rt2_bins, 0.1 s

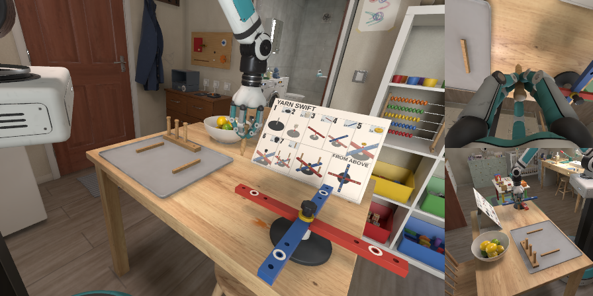R 614 42 947, 0 0 -100, -37 -93 0, 11, tips 0 -11 147, 12 -4 146, 8 12 147, -9 12 147, -13 -4 146. Base. Camera 198 -474 1175, 50 77 -40, 85 -51 8

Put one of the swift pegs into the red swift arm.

0 130 109 130 128 128 128 255 128 128 128 128 128 128 128 128 128 128 128 128 128 128 128 128 128 128
